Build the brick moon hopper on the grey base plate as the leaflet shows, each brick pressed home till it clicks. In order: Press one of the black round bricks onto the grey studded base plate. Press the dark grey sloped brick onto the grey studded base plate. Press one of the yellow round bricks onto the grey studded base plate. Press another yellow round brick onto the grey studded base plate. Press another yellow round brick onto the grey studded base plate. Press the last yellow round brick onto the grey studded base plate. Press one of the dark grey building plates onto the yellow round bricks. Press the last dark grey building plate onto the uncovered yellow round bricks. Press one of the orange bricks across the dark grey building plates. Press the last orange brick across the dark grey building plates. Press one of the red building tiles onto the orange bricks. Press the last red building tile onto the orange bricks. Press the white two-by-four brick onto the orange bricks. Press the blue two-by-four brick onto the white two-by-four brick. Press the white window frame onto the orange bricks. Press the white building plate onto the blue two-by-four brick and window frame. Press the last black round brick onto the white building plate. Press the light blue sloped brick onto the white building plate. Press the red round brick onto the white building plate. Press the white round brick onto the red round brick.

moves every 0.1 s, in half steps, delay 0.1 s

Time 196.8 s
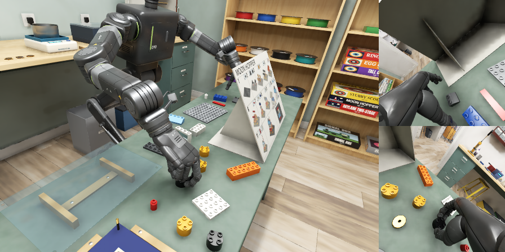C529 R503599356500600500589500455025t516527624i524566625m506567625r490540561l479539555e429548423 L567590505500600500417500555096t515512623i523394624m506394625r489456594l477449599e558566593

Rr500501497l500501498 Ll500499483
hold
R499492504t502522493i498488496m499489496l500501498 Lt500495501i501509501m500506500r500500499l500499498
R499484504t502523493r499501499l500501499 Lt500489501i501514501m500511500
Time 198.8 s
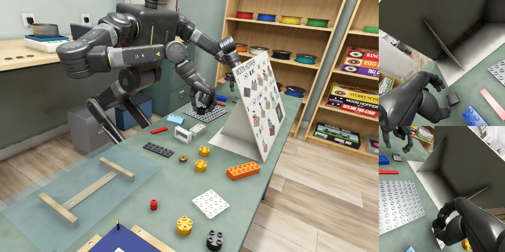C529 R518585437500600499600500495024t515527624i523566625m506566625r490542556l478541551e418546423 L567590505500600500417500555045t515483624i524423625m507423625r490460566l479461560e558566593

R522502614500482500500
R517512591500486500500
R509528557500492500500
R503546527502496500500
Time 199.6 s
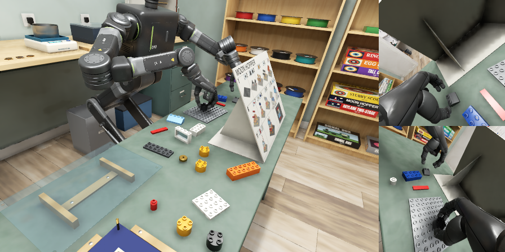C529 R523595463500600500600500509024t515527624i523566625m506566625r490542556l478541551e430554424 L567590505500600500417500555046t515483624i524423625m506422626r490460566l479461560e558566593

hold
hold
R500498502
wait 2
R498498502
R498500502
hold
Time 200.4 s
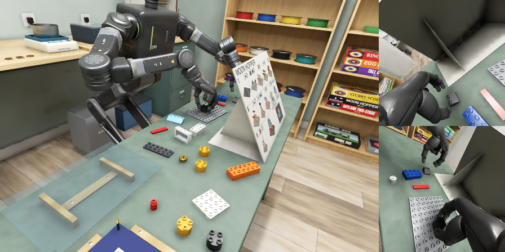C529 R523596463500600500600500509024t515527624i523566625m506566625r490542556l478541551e430555425 L567590505500600500417500555046t515483624i524423625m506422626r490460566l479461560e558566593

hold
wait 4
R502498500 L500506502
L500514502
R502502500 L500524502
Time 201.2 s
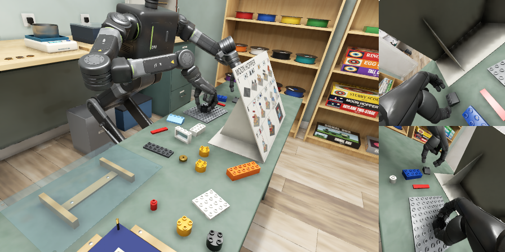C529 R523596463500600500600500509024t515527624i523566625m506566625r490542556l478541551e430555425 L567591505500600500417500555046t515483624i524423625m506422626r490460566l479461560e558566593

R500506502 L500530500
L500532500
L500528502t500497500i500502500m500503499
L500520502t500495500i500505500m500505499
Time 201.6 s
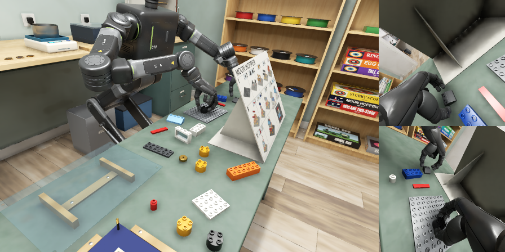C529 R524597463500600500600500509024t515527624i523566625m506566625r490542556l478541551e430555425 L567597505500600500417500555045t515483624i524423625m506423626r490460566l479461560e557569594

L500512502m500505500
L500506502t500496500i500504500m500504500
Lt500497500i500504500m500504500
Li500504500m500505500
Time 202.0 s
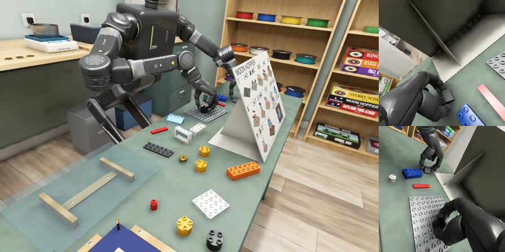C529 R524597463500600500600500509024t515527624i523566625m506566625r490542556l478541551e430555425 L567599505500600500417500555035t515478624i524428625m506428625r490460566l479461560e556571595

Rt501523493r500501500 Lt500497500i500504500
Lt500497500i500504500m500504500
Lt500502500i500504500m501500500
Lt500497500i500501500m500501500
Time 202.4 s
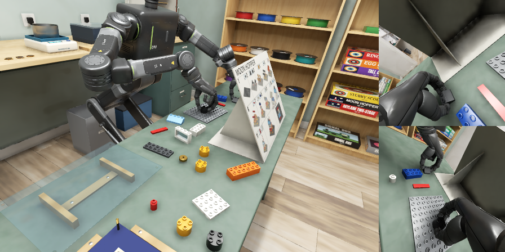C529 R524597463500600500600500509024t515527624i523566625m506566625r490543556l478541551e430555425 L567599505500600500417500555029t515477624i524432625m506432625r490460566l479461560e556571595

R500502502 Lt500490498i499503499m500504498r500500498l500500498
R500506502 Lt501482496i499505498m499507497r500500497
R500512500 Li499507498m500508497l501500497
R500516500 Lt501484496i499508498m500509498r500500497
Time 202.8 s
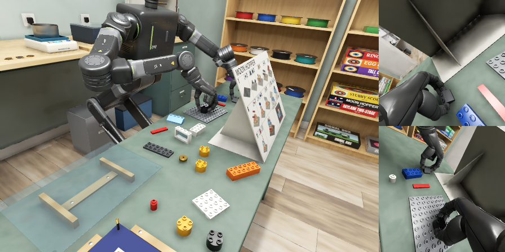C529 R524597463500600500600500509024t515527624i523566625m506566625r490543556l478541551e430556425 L567599505500600500417500555027t515475624i524433625m506433625r490460564l478460558e556571595

R498520502 Lr500500497l501499498
R498520502 Ll501500498
R498522500 Lr500500497l500500498
Rt502524492
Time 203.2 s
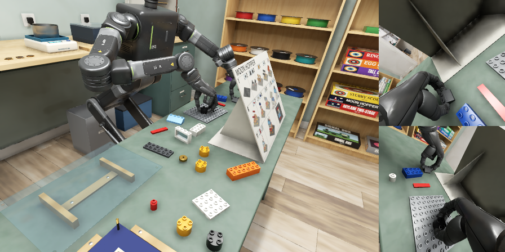C529 R524598463501600500600499509024t515526624i523565625m506565624r490543556l478541551e429556425 L567599505500600500417500555027t515475624i524433625m507433625r490460561l479460555e556571595

Lr500499497l500500498
hold
Lr500499498l500499498
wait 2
R498508500t501513497i499495499m500495499 L500488500500502500500t503474492i499512497m499512495r499498499l500499499
R498500500t500500501i500499500m500499500 L500474500500504500500t504467487i498516495m499516492
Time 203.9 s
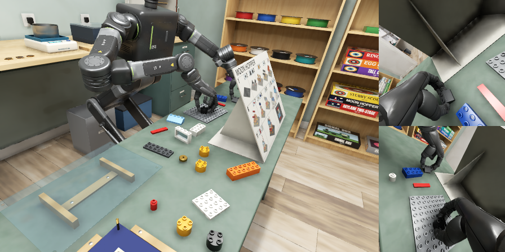C529 R524599463501600500600499509024t515526624i523564624m506565624r490543556l478541551e429556425 L567599505500600500417500555027t515475624i524433625m507433625r490459557l478459552e556571595

R498498502t500499500i500501500m500501500 L496442497500514500500t504466487
Rt500499500i500501500m500502500 L489416494500526500500t503466487i498517495m499517493e522456494
R498498502t500499499i500502500m500502500 L480404490500544500500
R498496502t500498500i500503500m500503500 L472416488500558500500i498518494
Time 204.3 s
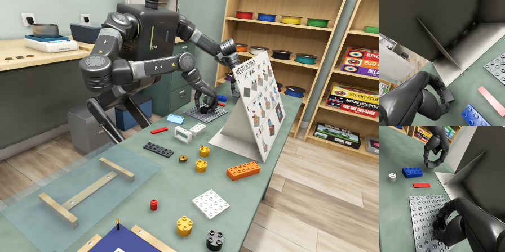C529 R524598463500600500600500509028t515523625i524566625m506567624r490543556l478541551e430556425 L567590504500600500422500563025t516474624i524433625m506434625r490457556l478458551e559566594

R498488500t500493500i500510500m500509500r500498503l500500502 L470444486500568500500
R499476496498502500500i500511500r500497504l500499503 L470472486498572502500
R498452477i500507501r500498506l501498506 L470490486498572502500
R496432456500504500500m500502501e486460487 L470498486500572500500
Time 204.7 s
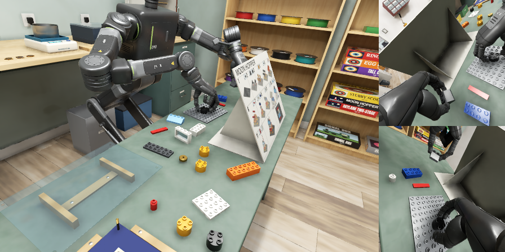C529 R524596463500600500600500509042t515518624i524575625m506575625r490541559l478541553e430555425 L561578501500600500457500590025t515474624i524434625m506434625r490457556l478458551e561559595

R491426421500508500500m500501501l500500503 L471498484500572500500
R489438390500510500500r500500502l500500502 L471500484500572500500
R487462371500512500500r500500502 L471498484498572500500
R488482363500514500500r500500502l501499502 L469498484498572500500
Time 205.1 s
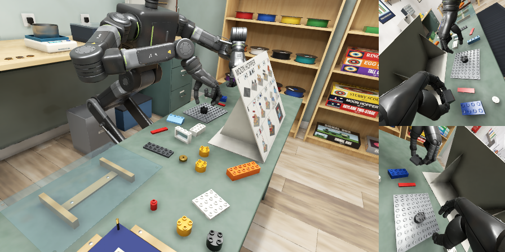C529 R522584448500600500600500504046t515516624i524577626m506577626r490540563l478540557e425547422 L555578498500600501505499600025t515474624i524434625m506434625r490457556l478458551e562558593

R487494361500514500500r500500502 L470498486500572502500
R487498361500512500500 L470498486500572500500
R487498361498512500500 L470498486500572500500
R489498361498514500500e509492498 L470498486500572500500
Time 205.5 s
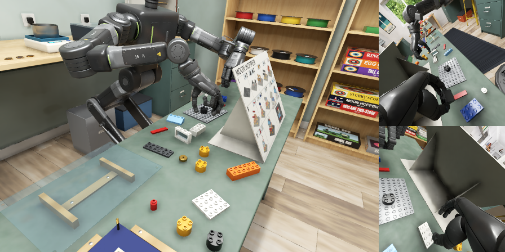C529 R520582420500600500600500495046t515516624i524577626m506577626r490540566l479539559e419545422 L549578494500600500553500585025t515474624i524434625m506434625r490457556l478458551e561558585

R489496361498514500500 L470498486500574500500
R488498363498514500500 L470500486498574500500
R488502373498512500500 L470498486498572500500e487466432
R490510388498510500500 L468498486500572500500e490446435
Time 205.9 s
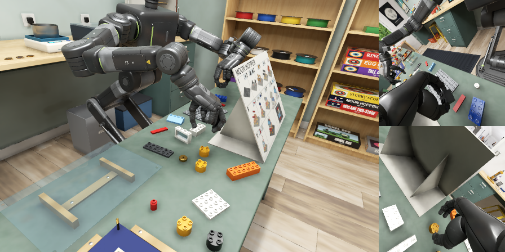C529 R518582391500600500599500486046t515516624i524577626m506577626r490540566l479539559e423544422 L543578491500600500588500548025t515474624i524434625m506434625r490457556l478458551e559555571

R492522419498508500500 L470496486500572500500e488430435
R495534454 L470498486500572500500e481430431
R498530481 L470498486500572500500e471432431
R499520496498502500500 L470498486500572500500e461442427
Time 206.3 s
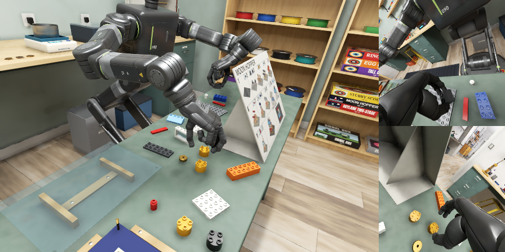C529 R516586373500600500598500481046t515516624i524577626m506577626r490540566l479539559e430545422 L537578487500600500600500500025t515474624i524434625m506434625r490457556l478458551e556543558

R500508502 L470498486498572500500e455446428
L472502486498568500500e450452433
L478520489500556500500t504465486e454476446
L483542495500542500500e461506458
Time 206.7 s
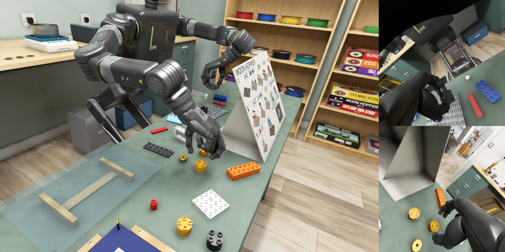C529 R516589372500600500598499480046t515516624i524577626m506577626r490540566l479539559e430546422 L531578484500600500588500453025t515474624i524434625m506434625r490457556l478458551e549532545

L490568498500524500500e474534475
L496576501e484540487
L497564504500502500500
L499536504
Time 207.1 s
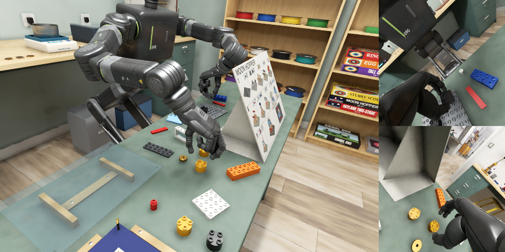C529 R516589372500600500598500480046t515516624i524577626m506577626r490540566l479539559e431546422 L529590483500600500577500436025t515474624i524434625m506434625r490457556l478458551e543536539

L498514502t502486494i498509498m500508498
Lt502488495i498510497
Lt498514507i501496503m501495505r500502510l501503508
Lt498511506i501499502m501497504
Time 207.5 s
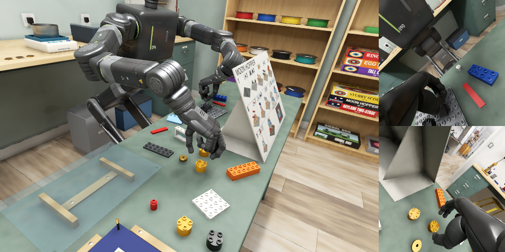C529 R516589372500600500598499480046t515516624i524577626m506577626r490540566l479539559e430546422 L529595483500600500577500436000t517451618i523444623m505449621r490457556l478458551e543539539

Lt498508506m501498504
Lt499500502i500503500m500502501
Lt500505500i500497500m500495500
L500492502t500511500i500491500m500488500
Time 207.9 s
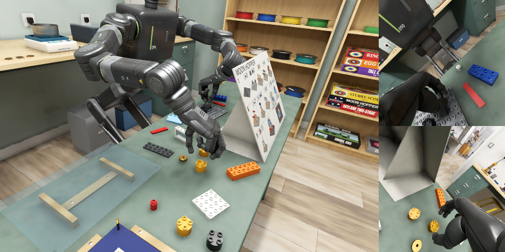C529 R516589372500600500598499480046t515516624i524577626m506577626r490540566l479539559e431546422 L529595483500600500577500436001t515461625i524443625m506446625r490459566l479461559e543539539

L498484500t500517500i500485500m500483500
L497478495t500518500i500483500m500482500
L496478489t500513500
L496480481500498500500
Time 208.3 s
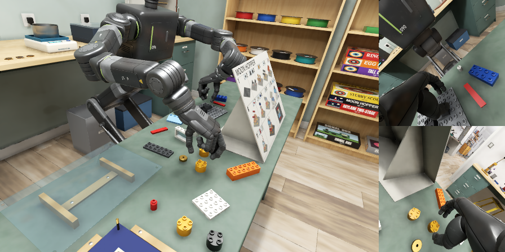C529 R516589372500600500598500480046t515516624i524577626m506577626r490540566l479539559e431546422 L529593482500600500577500436032t515476625i524429625m506429625r490459566l479461559e542537538

L495486475500496500500
L495492473
L495496475498498500500
L496498481
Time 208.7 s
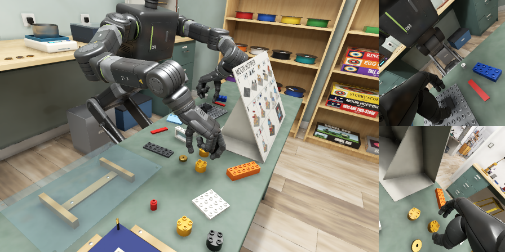C529 R516589372500600500598500480046t515516624i524577626m506577626r490540566l479539559e431546422 L528590477500600501578501437045t515484625i524423625m506423625r490459566l479461559e536536533

L496498487
hold
hold
hold
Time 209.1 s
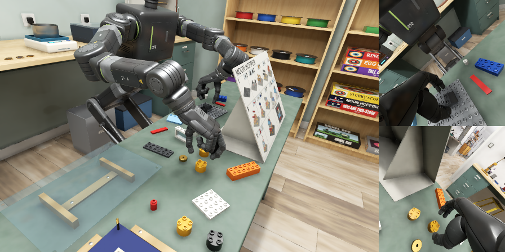C529 R516589372500600500598500480046t515516624i524577626m506577626r490540566l479539559e431546422 L528590473500600500578500438046t515484625i524423625m506423625r490459566l479461559e531536529

hold
L499498504500498500500
hold
hold
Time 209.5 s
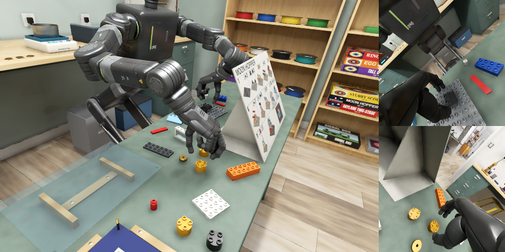C529 R516589372500600500598499480046t515516624i524577626m506577626r490540566l479539559e431546422 L528590473500600500579500438046t515484625i524423625m506423625r490459566l479461559e531536529

L497496504
hold
L497500504
L499506504
L499512504
L499518506
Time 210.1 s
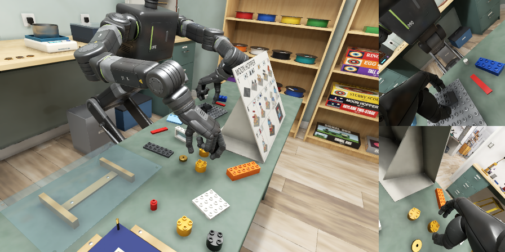C529 R516589372500600500598499480046t515516624i524577626m506577626r490540566l479539559e431546422 L528591473500600500579500438046t515484625i524423625m506423625r490459566l479461559e530536528

L497520505
L497518504
L499514504t500494500i500504500m500505500
L499510504
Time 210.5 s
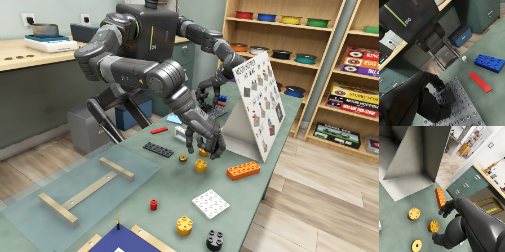C529 R516589372500600500598500480046t515516624i524577626m506577626r490540566l479539559e431546422 L528595473500600500579500438045t515484625i524423625m506423625r490459566l479461559e529538528

Lt500494500i500504500
L497500504t500495500i500504500m500504500
Lt500495500i500504500m500504500
Lt500496500i500504500m500504500
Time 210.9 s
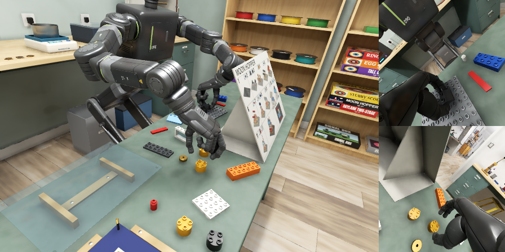C529 R516589372500600500598499480046t515516624i524577626m506577626r490540566l479539559e431546422 L528597473500600500579500438032t515476625i524429625m506429625r490459566l479461559e529539528

Lt500498500i500504500m500505500
Lt500496499i500501500m500501500
Lt501489497i500503499m500503498r500500498l500499498
Lt502482495i499505498m500506497r500500497l501500497
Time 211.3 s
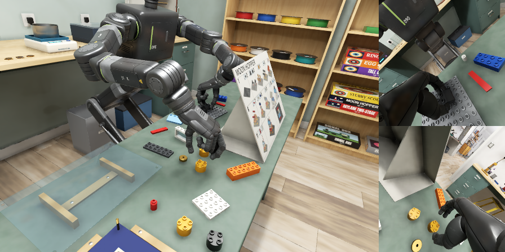C529 R516589372500600500598499480046t515516624i524577626m506577626r490540566l479539559e431546422 L527597473500600500579500438029t515475625i524431625m506431625r490459566l479461559e529539528

Lt502483495i499507498m499508497l501499497
L499498506i499508498r500500497l501499497
L498496508r500500497
Lt501485496l500500498
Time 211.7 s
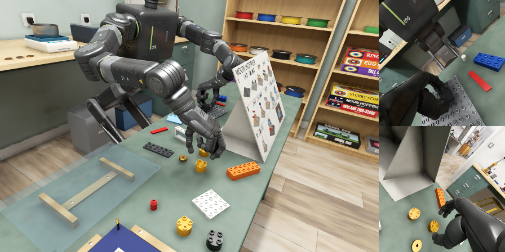C529 R516589372500600500598499480046t515516624i524577626m506577626r490540566l479539559e431546422 L528597473500600500579500438027t515472624i523430625m506431625r490459562l479460556e529539528

Lr500499497l500500498
hold
Lr500499497l500499498
Lt501482495i499510498m500510497r500499497l500499498
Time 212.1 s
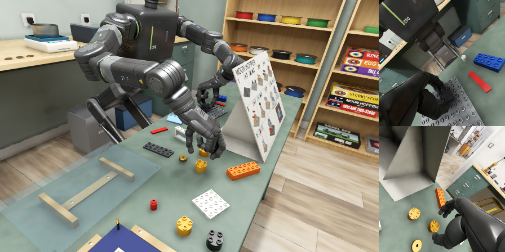C529 R516589372500600500598499480046t515516624i524577626m506577626r490540566l479539559e431546422 L527597473500600500579500438027t515473624i523430625m506431625r490459559l479460553e530539528

L499494506t501479493i499512497m500511496
L499490506t502478493r500499498l500499499
L500482508m500511496r500499499
L501476515500502500500
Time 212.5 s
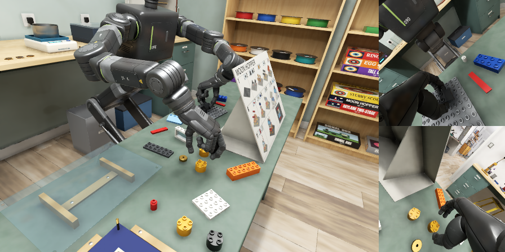C529 R516589372500600500598499480046t515516624i524577626m506577626r490540566l479539559e431546422 L528596473500600500579500438026t515473624i524431625m506431625r490458556l478459551e530539529

L504478529500506500500e538486526
L506486544500510500500e550490536
L507496546500508500500
L505500538500506500500
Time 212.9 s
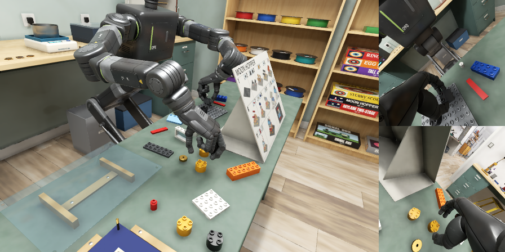C529 R516589372500600500598500480046t515516624i524577626m506577626r490540566l479539559e431546422 L529592479500600500576500435026t515473624i524431625m507431625r490457556l478458551e538537534

L502508523500504500500
L500512510
L499512504
L499506504
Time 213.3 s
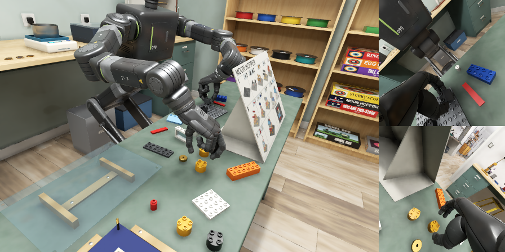C529 R516589372500600500598499480046t515516624i524577626m506577626r490540566l479539559e430546422 L529595483500600500574500433026t515473624i524431625m507431625r490457556l478458551e543538539

L499502504
hold
hold
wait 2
L500498502
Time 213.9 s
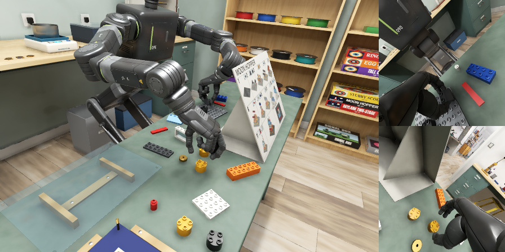C529 R516589372500600500598499480046t515516624i524577626m506577626r490540566l479539559e431546422 L529595483500600500574500433026t515473624i524431625m507431625r490457556l478458551e542539539

hold
L500498502
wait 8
R497494504
hold
hold
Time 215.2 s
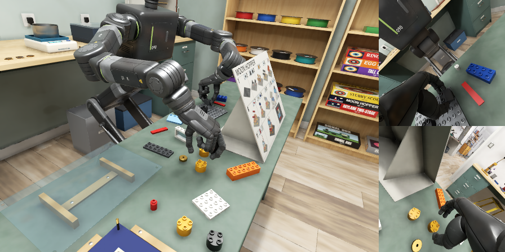C529 R516589372500600500598500480046t515516624i524577626m506577626r490540566l479539559e430546422 L529596482500600500574500433026t515473624i524431625m507431625r490457556l478458551e542539538

hold
R500504500 L500500500500498502500
R500514500 L502504500497496504500
R500524498 L500508500
R498528500500502500500 L500508502
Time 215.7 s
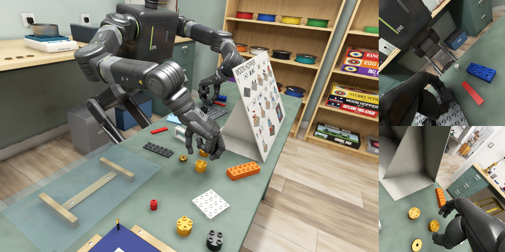C529 R516590372500600500598499480046t515516624i524577626m506577626r490540566l479539559e431546422 L529596482499600500575500434026t515473624i524431625m507431625r490457556l478458551e542539538

R498530500
R498528502t500503500i500497500m500497500 L499500504
R500520502t500505500i500494500m500495500
R499512504t500505500i500494500m500495500
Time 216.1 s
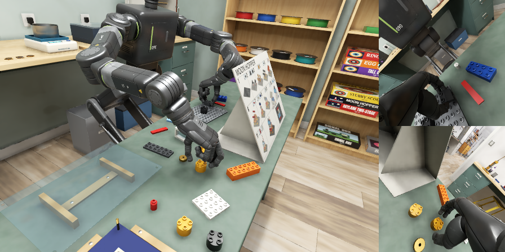C529 R516597371501600500598499479045t515517624i524577626m506576626r490540566l479539559e431549423 L529597482499600499575500434026t515473624i524431625m507432625r490457556l478458551e542540538

Rt500504500i500494500m500494500 Lt504478493
Rt500504500i500494500m500494500
R500496502t500504500i500494500m500494500
Rt500504500i500494500m500494500
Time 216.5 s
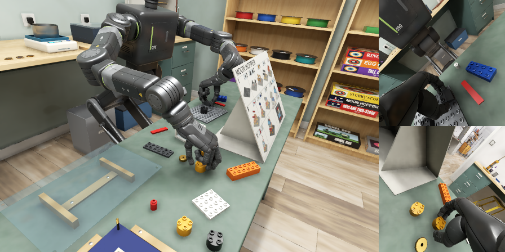C529 R516599372500600500598500479031t515522624i524569626m506569626r490540566l479539559e431550423 L529597482499600499575500434026t515473624i524431625m507432625r490457556l478458551e542540538

Rt500499500i500494500m500494500
Rt500504499i500497499m500498499
Rt501512497i499496498m500497498r500500498l500501498
Rt502520495i499494498m500495497r500500497l501500497
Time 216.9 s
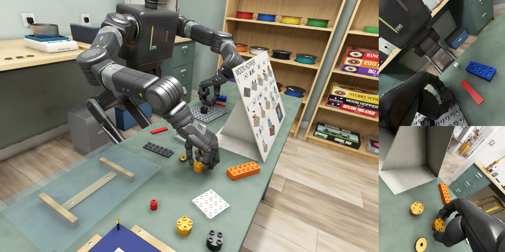C529 R516599371500600500598499479027t515522625i524563626m506564626r490540566l479539559e431550423 L530597482499600499575500434026t515473624i524431625m507432625r490457556l478458551e542540538

Ri499493498m500493497l501500497 L497498504
Rt501518496i499491498m500492497r500500497l501500497 L497498504500502500500
Rt501517496i498490497m500491497r500500497
Rl500500498 L500502502
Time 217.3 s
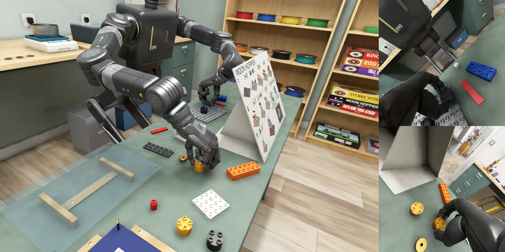C529 R516599371500600500598500479024t516525624i524565626m506565625r490540562l479539556e431550423 L529597482499600499575500434026t516473624i524431625m507432625r490457556l478458551e542540538

Rr500501497l500500498 L500506502
L500508502
Rr500501497l500501498 L499512504
L499516504
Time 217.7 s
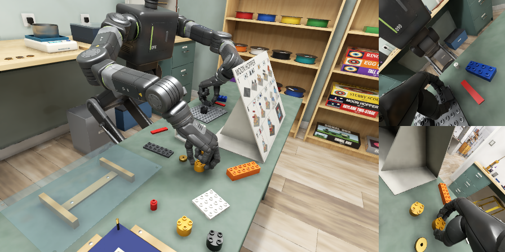C529 R516599372500600500598499479024t515525624i524564626m506565625r490541559l479539553e431550423 L529598482499600499575501433026t516473624i524431625m507432625r490457556l478458551e542540538

L499516504
Ri499491497r500501499l500501499 L499520504
L500524502t502477493
L500526502
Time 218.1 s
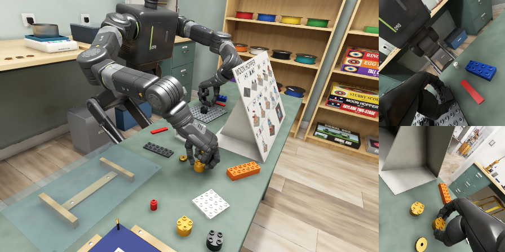C529 R516599372500600500598499479024t515525624i524564626m506565625r490541557l478540552e432550423 L529598482499600499575500433026t516473624i524432625m507432624r490457556l478458551e541541538

Rr500501499l500501499
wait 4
L499528504t502471489i498514496m499514495
L499530504t503470489i498515496
hold
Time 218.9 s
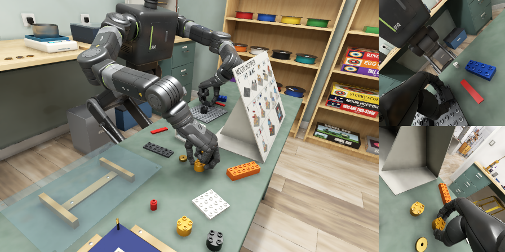C529 R516599372500600500598499479024t515525624i524564625m506565625r490543556l478542551e432550423 L529598482500600498575499433026t516472624i524431625m507432624r490457556l478458551e541541538

L499530504
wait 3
L499514504t501484496i499508499m499508498
L499502504t500501500i500501500m500501500
L499498504502500500500i500499500m500499500
L499494504502500498500t500501500i500498500m500498500
L499474504t500501500i500498500m500498500e497480495
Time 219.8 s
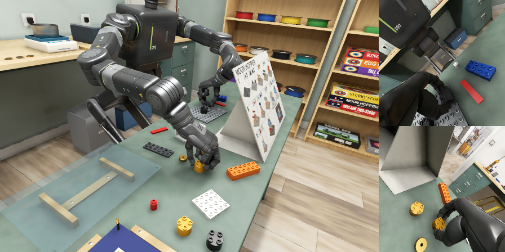C529 R516599371500600500598500479024t515525624i524564625m506565625r490543556l478542551e432550423 L529598482499600499575500433029t515474624i524430625m507430625r490457556l478458551e542541538

L497456504t500498500i500501500m500501500r500503510l501503508
L497460504t501488497i499506499m500506498r500502508l501502507
Lt501480494i499510498m499510497r500501503l501501503
Lt499502501i500500501m500500501r500500503l500500503
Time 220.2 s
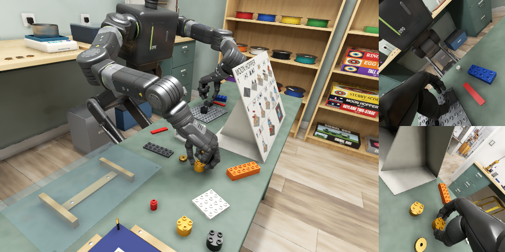C529 R516598371501600500598499479024t515525624i524564625m506565625r490543556l478542551e431549423 L529592482500600500575500433025t516471623i524431625m507431624r490460563l479461557e542537538

Lt499505503i501501501m500501502
Lt499507503i501501501m500501502
L499500504t500499501i500504500
Lt500496500i500504500m500505500
